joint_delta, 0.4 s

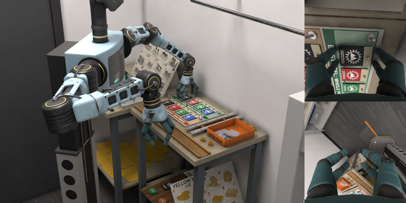R joints 91 88 -81 137 90 -90 -131, 365 -297 288, 17 0 -98, -98 0 -17, 30, tips 19 -23 131, 19 23 131, -19 23 131, -19 -23 131. L joints 39 84 -81 62 -72 51 18, 309 649 15, 0 0 -100, 69 73 0, 88, tips 19 52 131, 19 -52 131, -19 -52 131, -19 52 131. Torso joints 834. Base. Camera 636 -1456 1018, -22 87 -44, 97 24 -2

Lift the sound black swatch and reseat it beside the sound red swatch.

R500500500500501500500501t500500500i500501501m500500500r500499499 L500500500500499499501487t500494500i500506500m500506500r500494500 B500500500
